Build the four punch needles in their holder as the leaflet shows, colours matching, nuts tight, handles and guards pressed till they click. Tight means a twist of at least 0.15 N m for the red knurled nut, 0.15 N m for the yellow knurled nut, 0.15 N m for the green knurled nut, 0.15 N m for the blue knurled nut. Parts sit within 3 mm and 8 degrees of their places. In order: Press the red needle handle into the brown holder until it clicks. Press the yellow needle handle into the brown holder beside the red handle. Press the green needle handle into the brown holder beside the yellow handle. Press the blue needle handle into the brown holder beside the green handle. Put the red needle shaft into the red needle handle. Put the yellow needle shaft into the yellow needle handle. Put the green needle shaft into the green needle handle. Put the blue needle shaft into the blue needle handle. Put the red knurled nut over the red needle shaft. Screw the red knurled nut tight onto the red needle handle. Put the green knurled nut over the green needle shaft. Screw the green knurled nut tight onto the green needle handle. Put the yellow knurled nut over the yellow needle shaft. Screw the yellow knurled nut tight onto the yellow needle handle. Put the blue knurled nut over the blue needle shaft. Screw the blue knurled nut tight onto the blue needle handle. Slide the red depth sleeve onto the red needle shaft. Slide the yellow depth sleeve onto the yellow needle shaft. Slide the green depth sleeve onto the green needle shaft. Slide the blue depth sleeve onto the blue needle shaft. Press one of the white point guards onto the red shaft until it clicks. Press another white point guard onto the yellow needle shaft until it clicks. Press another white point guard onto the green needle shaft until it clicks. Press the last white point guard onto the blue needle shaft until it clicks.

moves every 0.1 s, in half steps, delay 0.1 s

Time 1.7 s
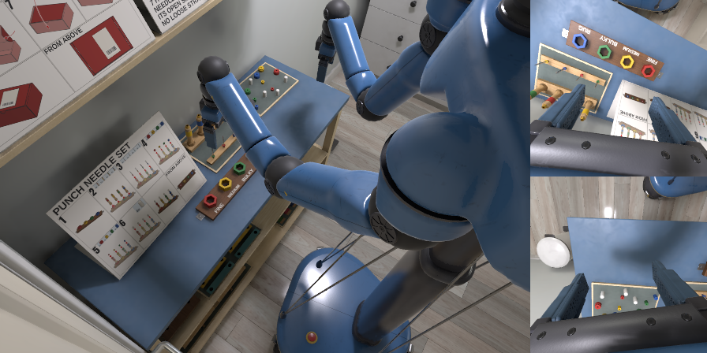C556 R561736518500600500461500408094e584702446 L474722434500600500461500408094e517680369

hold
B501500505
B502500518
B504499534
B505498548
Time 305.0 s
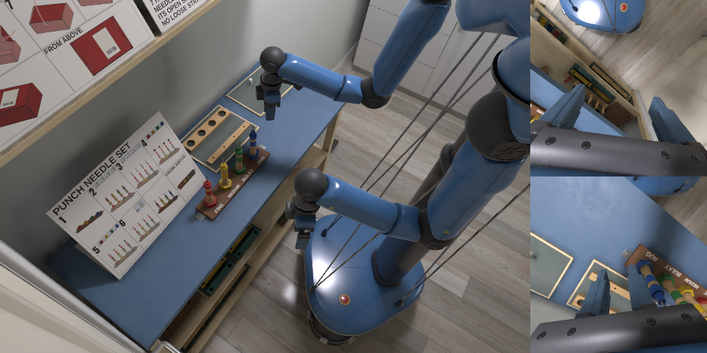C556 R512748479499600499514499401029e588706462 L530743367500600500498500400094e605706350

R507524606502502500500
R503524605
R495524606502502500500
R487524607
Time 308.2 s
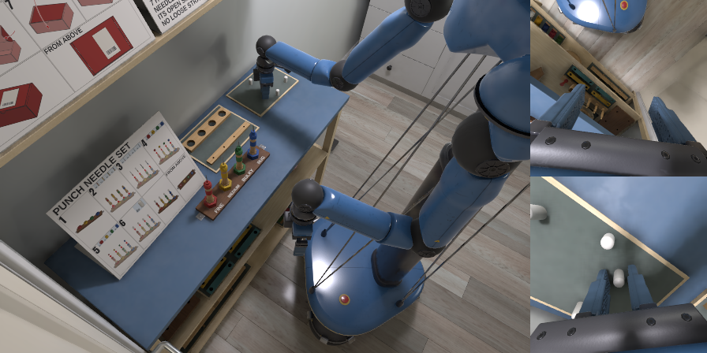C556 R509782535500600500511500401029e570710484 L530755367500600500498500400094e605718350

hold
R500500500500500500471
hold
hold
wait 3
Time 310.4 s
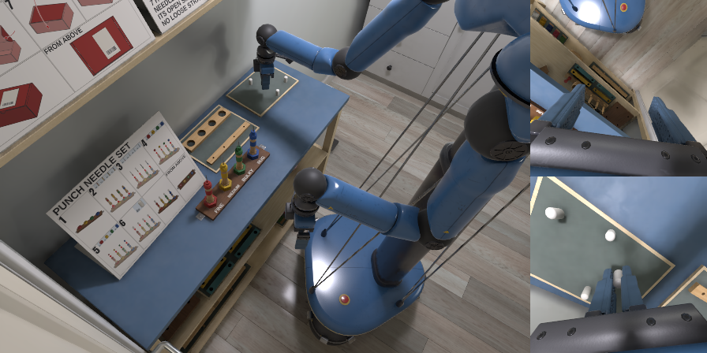C556 R509770535500600500511500401014e570698484 L530743367500600500498500400094e605706350

R500498500
R494494487
R485484466
R474474442
R467468423
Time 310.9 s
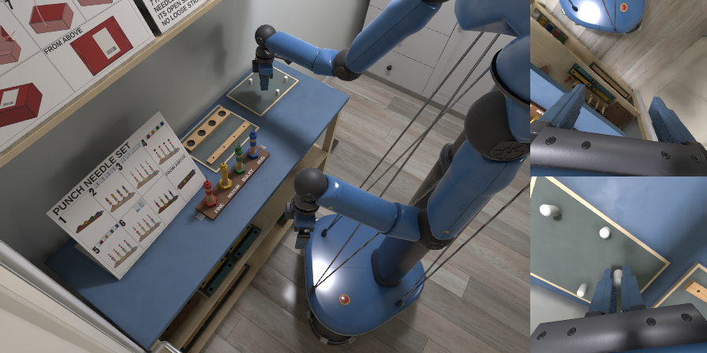C556 R508769531500600500511500401014e570698483 L530743367500600500498500400094e605706350

R464466414
R462466412
R464466412
R466466412
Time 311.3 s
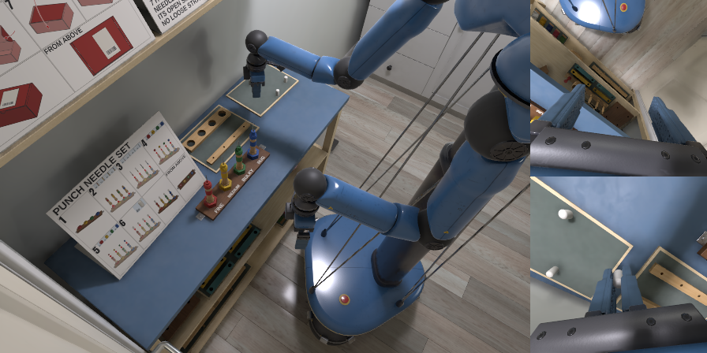C556 R499761513500600500511500401014e570700475 L530743367500600500498500400094e605706350

R466468412
R466468410
R465468408
R467470408
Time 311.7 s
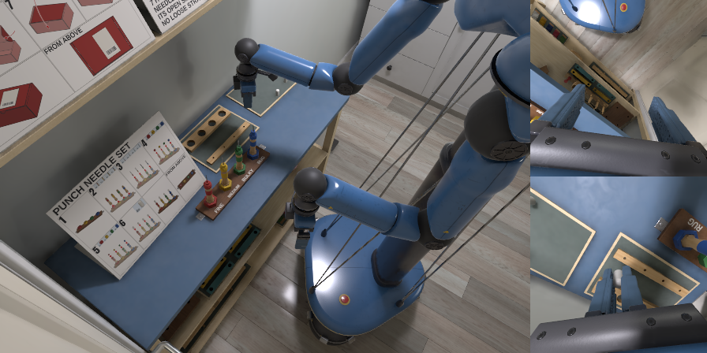C556 R492754493500600500511500401014e568700469 L530743367500600500498500400094e605706350

R468470411
R468468411
R466468410
R469468409
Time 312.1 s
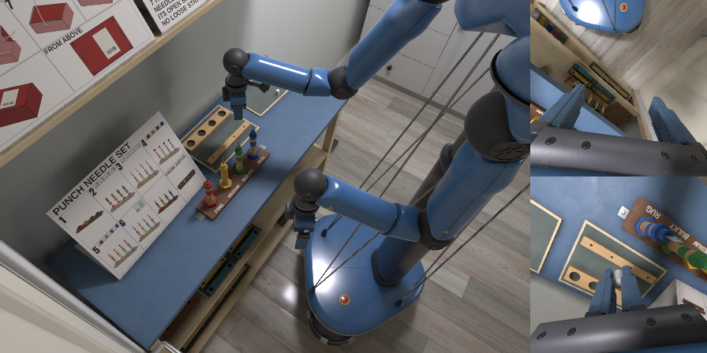C556 R484747473500600500511500401014e563698464 L530743367500600500498500400094e605706350

R466468410
R466468410
R468470411
R469472409
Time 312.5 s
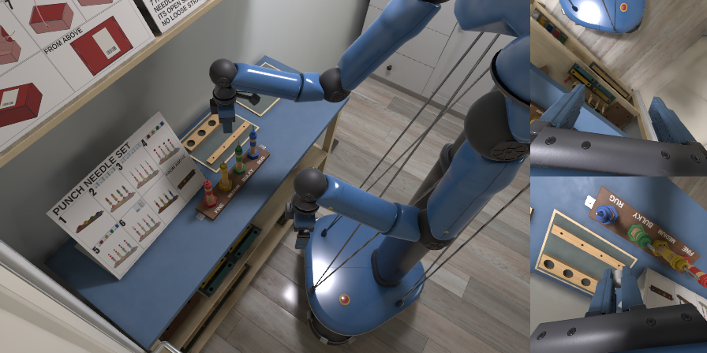C556 R476740452500600500511500401014e555695457 L530743367500600500498500400094e605706350

R469476407
R469482405
R471492405
R471500405
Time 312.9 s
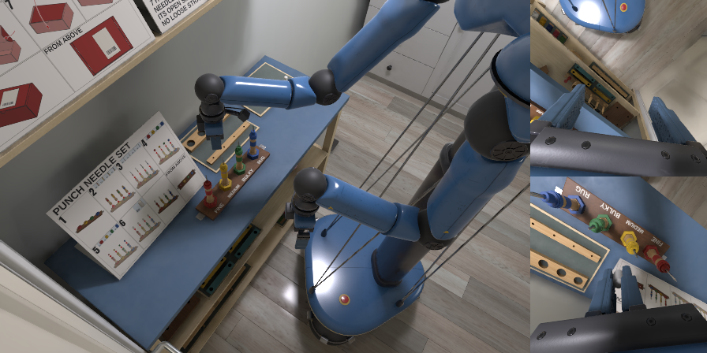C556 R469735431500600500511500401014e546688448 L530743367500600500498500400094e605706350

R476506416
R481508433
R490508456
R497502481
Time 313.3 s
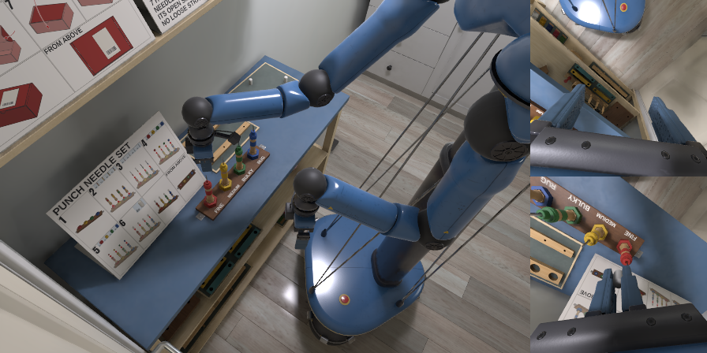C556 R464736413500600500511500401014e539680439 L530743367500600500498500400094e605706350

hold
hold
hold
hold
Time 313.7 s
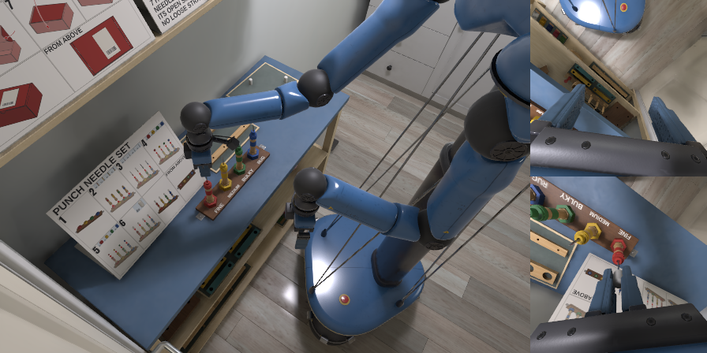C556 R463736410500600500511500401014e539679438 L530743367500600500498500400094e605706350

R498510500
R498520500
R500526502
R500528502
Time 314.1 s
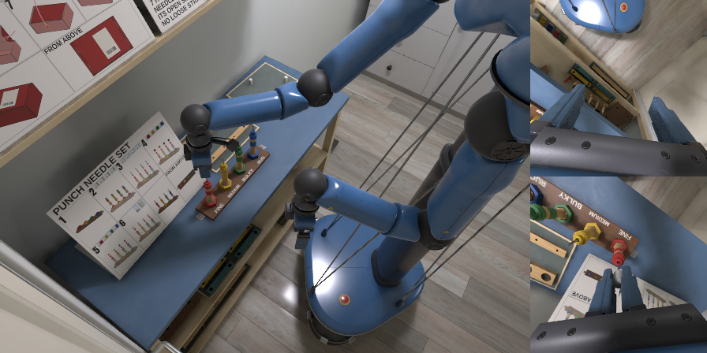C556 R463739410500600500511500401014e538678438 L530743367500600500498500400094e605706350

R500526500
R500522500
R500518500
R502522500
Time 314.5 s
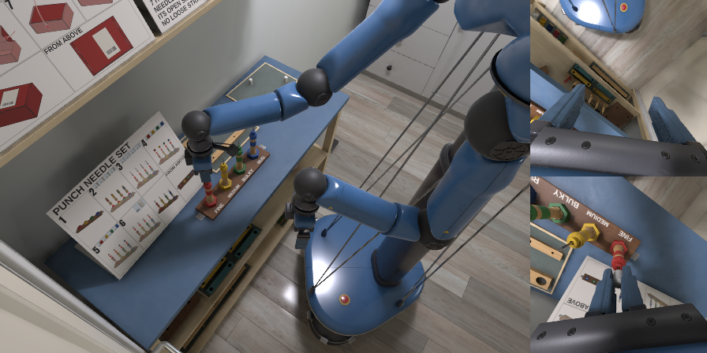C556 R463744410500600500511500401014e538678437 L530743367500600500498500400094e605706350

hold
hold
R500512502
R502504502
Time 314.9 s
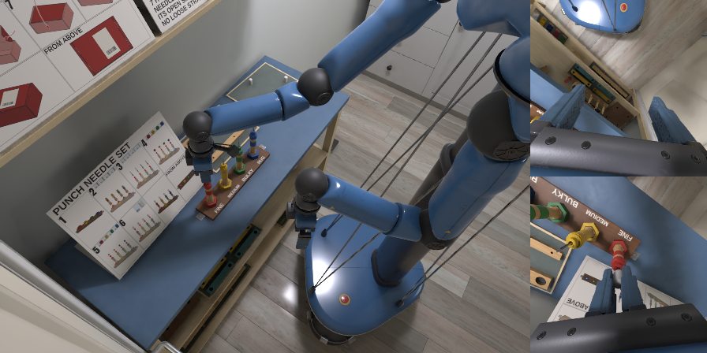C556 R463745410499600500511500401014e538678437 L530743367500600500498500400094e605706350

R502498502
R500492500
R500490500
hold
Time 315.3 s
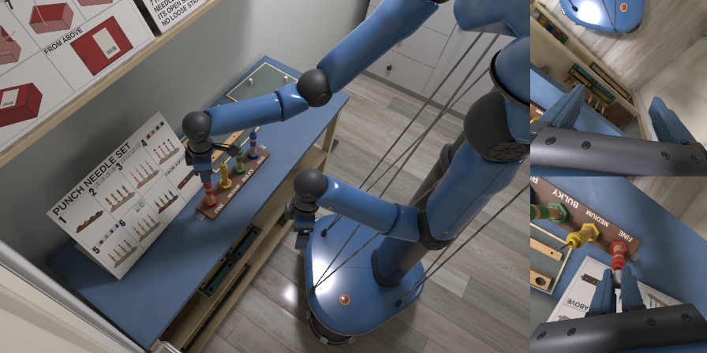C556 R463745410500600500511500401013e538679438 L530743367500600500498500400094e605706350

hold
R500490500500500500517
hold
hold
hold
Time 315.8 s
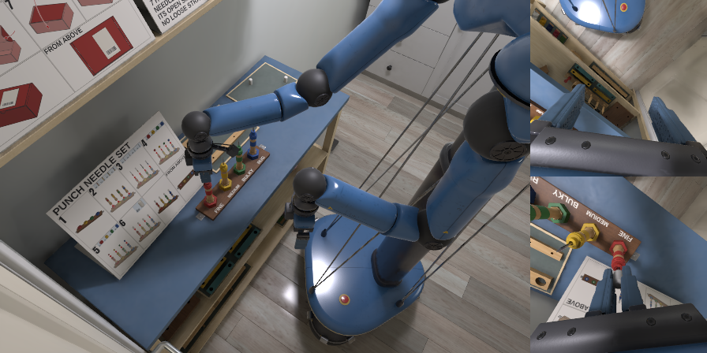C556 R463745410500600500511500401013e538678438 L529743367500600500498500400094e605706350

hold
hold
R504504501500500500500
hold
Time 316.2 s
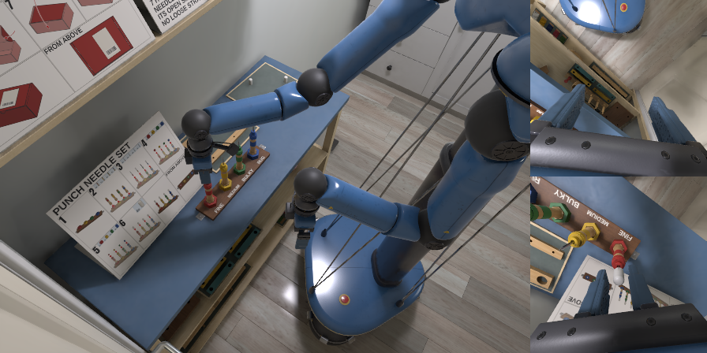C556 R463743410500600500511500401030e538678437 L530743367500600500498500400094e605706350

hold
hold
hold
R500472500
R501446504
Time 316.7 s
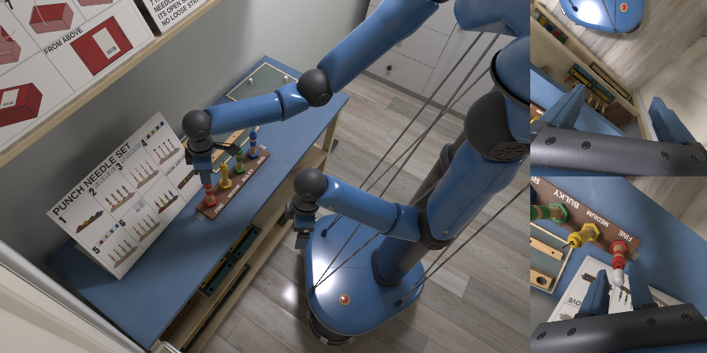C556 R463743410500600500511500401030e538679438 L530743367500600500498500400094e605706350

R509442525500502500500
R519452553
R527470579
R533490596500502498500
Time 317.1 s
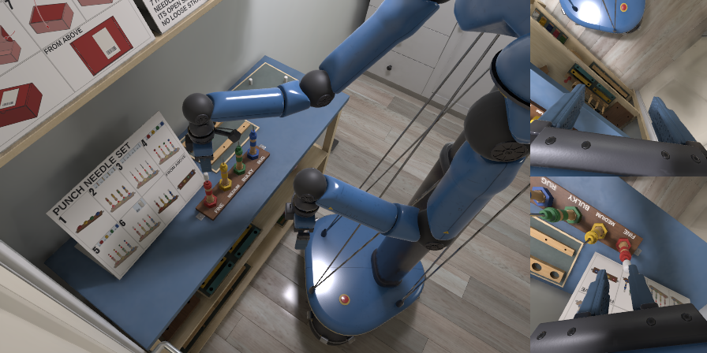C556 R465732416499600499510500401030e541682441 L530743367500600500498500400094e605706350

R534506602
R534516602500502500500
R534522600502502500500
R535524598502502498500
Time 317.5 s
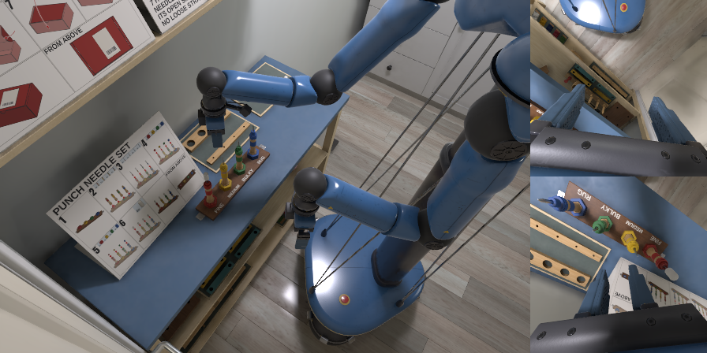C556 R472732438499600499509499400030e550691451 L530743367500600500498500400094e605706350

R535526598
R535526598500502500500
R537526598
R537524596502502500500
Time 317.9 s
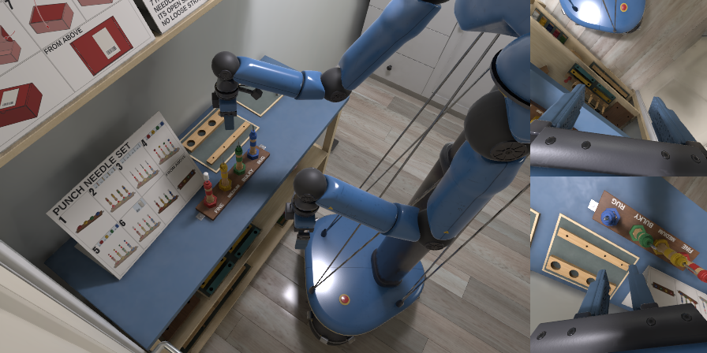C556 R480737460499600499508499400030e558696460 L530743367500600500498500400094e605706350

R539522596
R541522595500502498500
R543522593500504498500
R547520594
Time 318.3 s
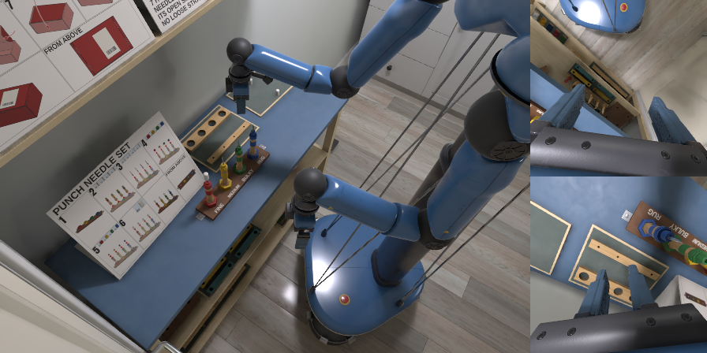C556 R489743481500600499506499400030e566700467 L530743367500600500498500400094e605706350

R556516591502502500500
R559512585
R561514583
R561520583502502500500
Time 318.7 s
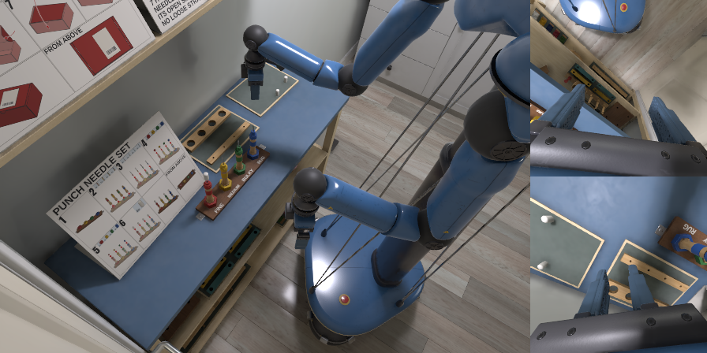C556 R501747502500600499505499400030e574702471 L530743367500600500498500400094e605706350

R557528585
R551536584500502498500
R549542584
R543542583502502500500
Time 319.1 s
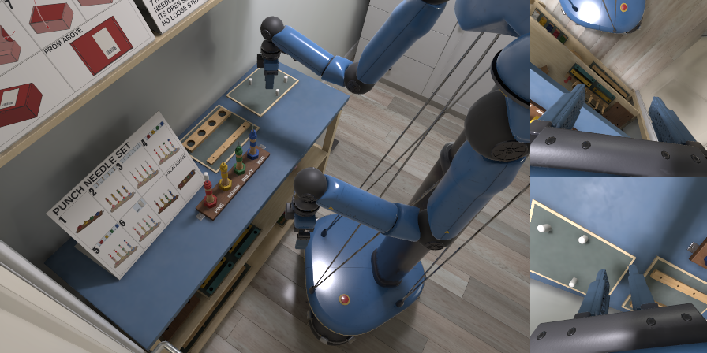C556 R514753520500600499503499400030e579703475 L530743367500600500498500400094e605706350

R535536570502502500500
R525528552
R512514526
R503504507
